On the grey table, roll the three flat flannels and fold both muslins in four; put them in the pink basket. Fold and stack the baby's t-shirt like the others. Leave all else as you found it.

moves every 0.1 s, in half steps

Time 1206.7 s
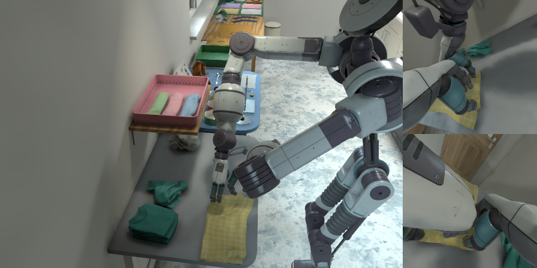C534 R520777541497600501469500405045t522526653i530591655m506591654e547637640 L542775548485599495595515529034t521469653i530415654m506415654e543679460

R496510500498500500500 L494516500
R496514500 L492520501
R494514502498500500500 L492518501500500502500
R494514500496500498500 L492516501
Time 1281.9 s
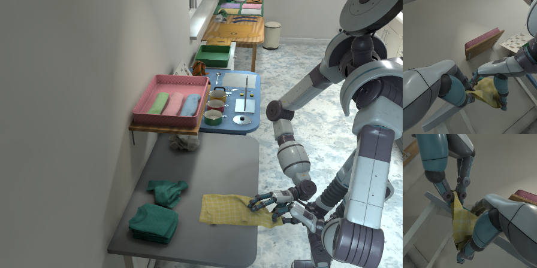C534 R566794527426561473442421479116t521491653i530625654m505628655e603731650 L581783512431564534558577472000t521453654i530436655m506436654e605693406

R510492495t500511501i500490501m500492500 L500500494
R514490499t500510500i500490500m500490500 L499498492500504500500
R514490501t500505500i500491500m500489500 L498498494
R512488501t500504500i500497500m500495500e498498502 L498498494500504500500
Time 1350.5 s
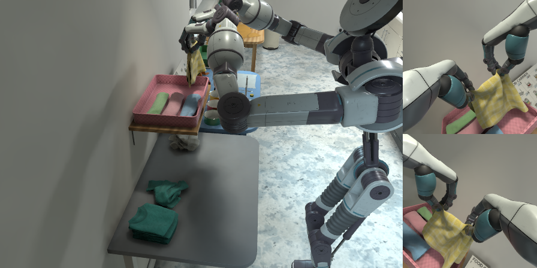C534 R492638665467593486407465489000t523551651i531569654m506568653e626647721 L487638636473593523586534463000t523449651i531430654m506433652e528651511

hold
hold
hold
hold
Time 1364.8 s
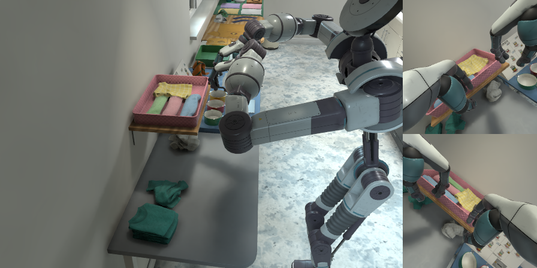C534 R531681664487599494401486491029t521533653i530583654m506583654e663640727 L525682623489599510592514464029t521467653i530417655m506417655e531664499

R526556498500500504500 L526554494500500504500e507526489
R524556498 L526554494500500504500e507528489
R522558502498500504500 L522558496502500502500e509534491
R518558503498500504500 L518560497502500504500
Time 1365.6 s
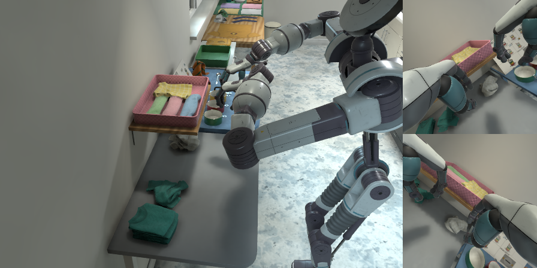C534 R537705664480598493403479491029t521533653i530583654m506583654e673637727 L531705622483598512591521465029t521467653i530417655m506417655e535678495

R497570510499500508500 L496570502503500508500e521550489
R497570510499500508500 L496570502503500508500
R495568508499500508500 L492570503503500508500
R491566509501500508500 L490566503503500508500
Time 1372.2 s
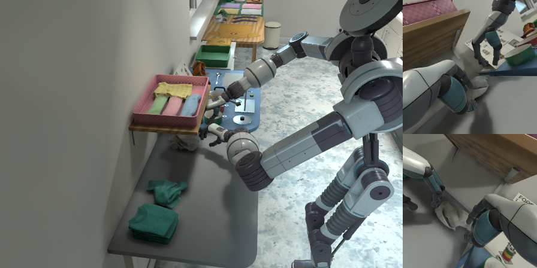C534 R503762676468594493408467480024t521536653i530580655m506580655e639665721 L507767638457583535565555447035t521470653i530414655m506414655e548703495

R500514474502498496500 L497494484498506496500
R500516474502498496500e478496496 L499498484498506496500
R500516472502498496500e478498496 L499494484498506496500
R500514474500498496500 L499494484498506496500
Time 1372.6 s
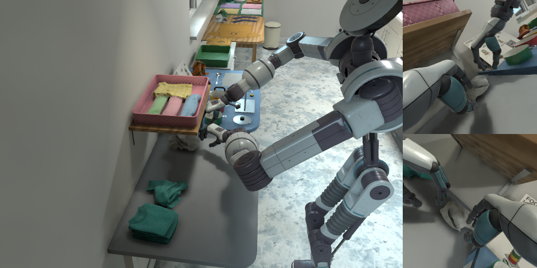C534 R503765671470595494407469478024t521536653i530580655m506580655e635664720 L507766635461585535564553444035t521470653i530414655m506414655e546699491

R502520472500498494500 L499496484496506496500
R500516476502498496500 L501496486496506496500
R498516478502498496500 L499494488498506498500
R499522482
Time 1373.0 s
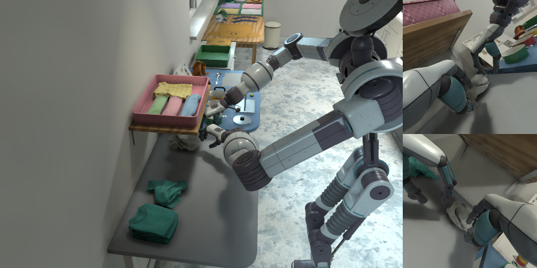C534 R504769666473596494407473477024t521536653i530580655m506580655e632666719 L507766632463586535562550440035t521470653i530414655m506414655e544696487

R495524484500500496500 L500500494
R493526488502500496500
R492522495502500496500
R496516496
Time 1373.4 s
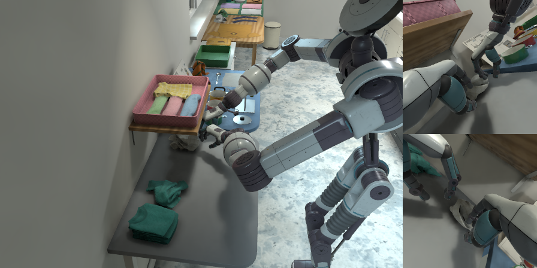C534 R502774664476597494406475477024t521536653i530580655m506580655e628668717 L507765631464586535562550440035t521470653i530414655m506414655e544696486

R500506498500500498500
hold
hold
hold
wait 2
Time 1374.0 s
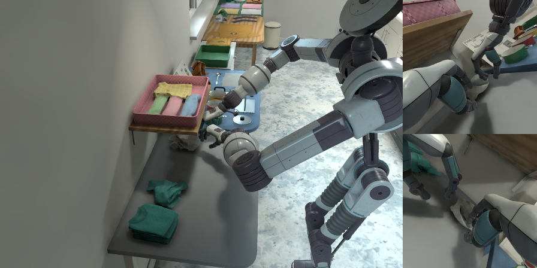C534 R503774664476597494406476477024t521536653i530580655m506580655e627668717 L507765631464586535562550440035t521470653i530414655m506414655e544696486

R498498500
hold
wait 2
R498504500
R494506500
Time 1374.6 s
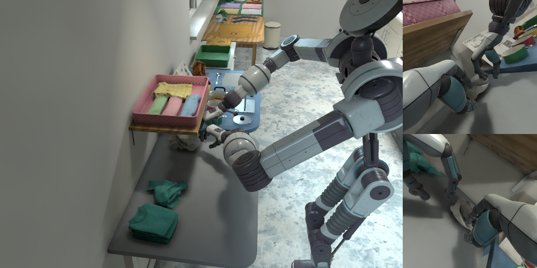C534 R502774664476597494406476477024t521536653i530580655m506580655e627668717 L507765631464586535562550440035t521470653i530414655m506414655e544696486

R492508501500500502500
R492508501
R494510500
R494508498
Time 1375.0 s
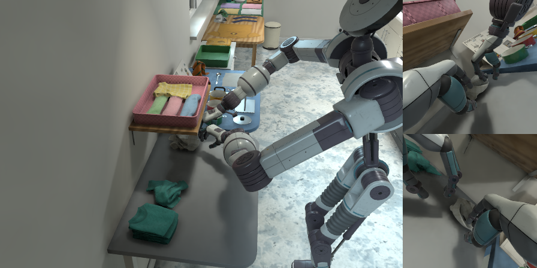C534 R501776664476597494406475477024t521536653i530580655m506580655e626670716 L507765631464586535562550440035t521470653i530414655m506414655e544696486

R494508498
R492510499500500502500
R494510500
R496510500500500500500
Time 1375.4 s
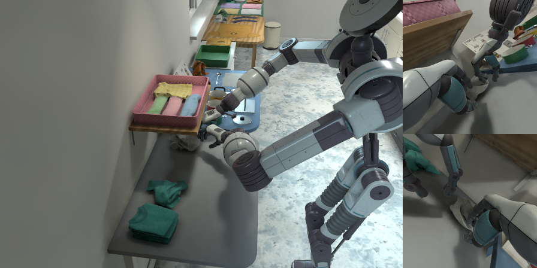C534 R499778663475597494406474476024t521536653i530580655m506580655e625672715 L507765631464586535562550440035t521470653i530414655m506414655e544696486

R498508502500500498500
R498510500
R498510498500500496500
R498510498
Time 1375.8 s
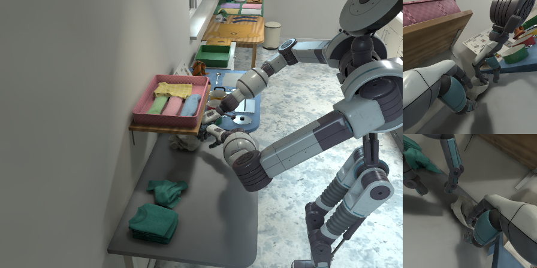C534 R499780663477597494406476476024t521536653i530580655m506580655e623672715 L507765631464586535562550440035t521470653i530414655m506414655e544696486

R496508500502500498500
R500510500502500498500
R498504500 L502500500
hold
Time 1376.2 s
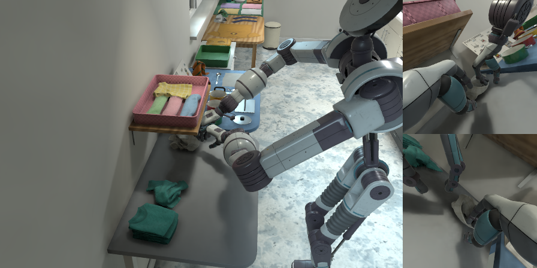C534 R499781663478597495406477476024t521536653i530580655m506580655e622672714 L507765631464586535562550440035t521470653i530414655m506414655e544696486

R500502500
hold
hold
hold
R498502496501500492500
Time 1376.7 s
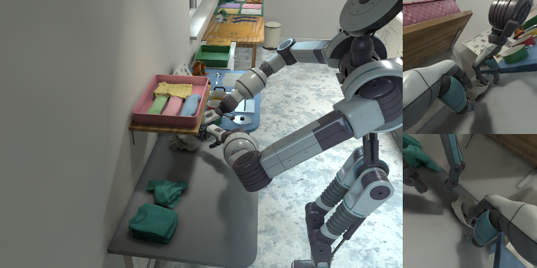C534 R499781663478597495405478476024t521536653i530580655m506580655e622672714 L507765631464586535562550440035t521470653i530414655m506414655e544696486

R496504496503500484500t500501500i500499500m500499500
R492502497505500482500t500503500i500498500
R494504498505500482500t500501500m500498500 L498502498500500498500
R494502500503500488500t500503500i500497500m500497500
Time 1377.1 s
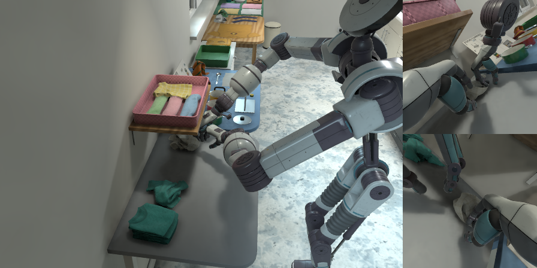C534 R498782663490599497404490476021t521537653i530578655m506579655e611663712 L507766631464587535562550440035t521470653i530414655m506414655e544696486

R492500501t501507499i500495499m500497499
R496502500t502516496i500489497m500495498
R494500498t500499500i500499500m500499500
Rt499497502i500499501m500497501
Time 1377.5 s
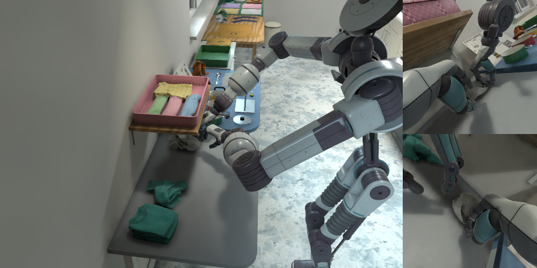C534 R497783663491600498403491476008t522545652i530572654m506575654e608661711 L507765631464587535562550440035t521470653i530414655m506414655e544695486

R496500498500500502500t499496502i500500501m500497501 L500500500
Rt500502501i500497500m500496500
R500500500500500502500t500505500i500496500m500495500
Rt500505500i500496500m500495500
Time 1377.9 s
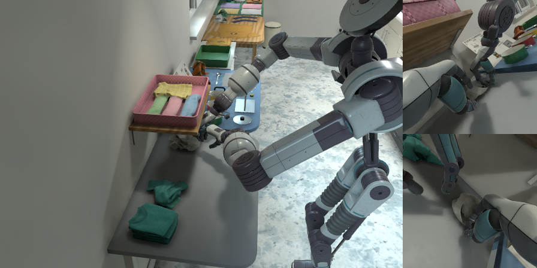C534 R497782663490599498404490476003t522546653i530569654m506570655e609662711 L507765631464587535562550440035t521470653i530414655m506414655e544695486

Rt500505500i500496500m500495500
Rt500504500i500496500m500495500
Rt500504500i500496500m500495500
Rt500505500i500495500m500495500
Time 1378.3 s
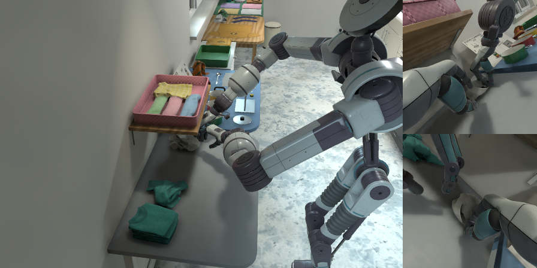C534 R497783663490599498404490476000t522550654i530566655m506563655e609662711 L507765631464587535563550440035t521470653i530414655m506414655e544695486

Rt500506500i500495500
Rt500508498i500494498m500498499
Rt502520493i499486495m501493497
Rt504532487i498480491m501490495
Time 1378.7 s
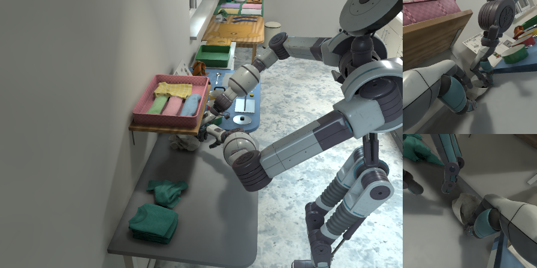C534 R497783663490599498404490476000t521551654i530562655m506560654e609662711 L507765631464587535563550440035t521470653i530414655m506414655e544695486

Rt505535484i498478490m501490494
hold
Ri496479490
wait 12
R504498500500500502500
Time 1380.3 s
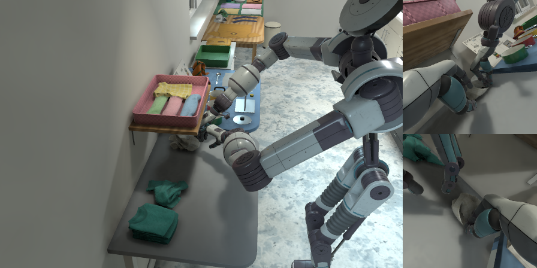C534 R497782663490599498404489476000t521554653i531563655m507560654e609662711 L507765631464587535563550440035t521470653i530414655m506414655e544695486

R508494501
R512492501498500502500
R512490501498500504500
R514494501
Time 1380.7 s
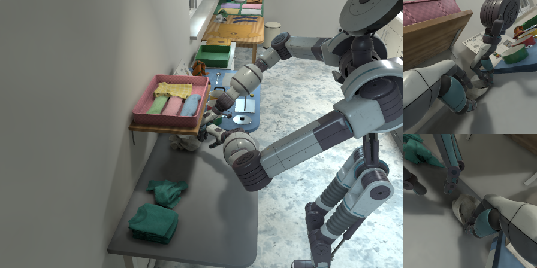C534 R499781663488599497404487476000t521554653i531563655m507560654e613663713 L507765631464587535562550440035t521470653i530414655m506414655e544695486

R512494501500500504500
R512494501
R516498501498500502500
R518496501498502502500t500498500i499502500m499505501
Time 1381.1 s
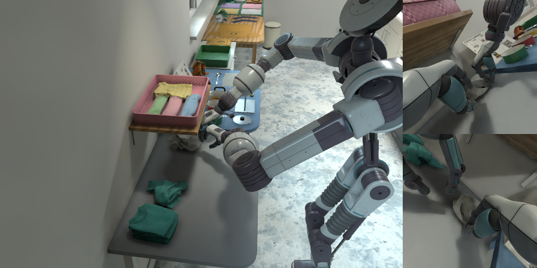C534 R501780663486599497404485476000t521553653i531563655m507560654e617664715 L507765631464587535562550440035t521470653i530414655m506414655e544695486

R520498501t500497500
R518496501i500502500
R516496499t500501499i500499499e515498507
R518498499500502502500e517500507
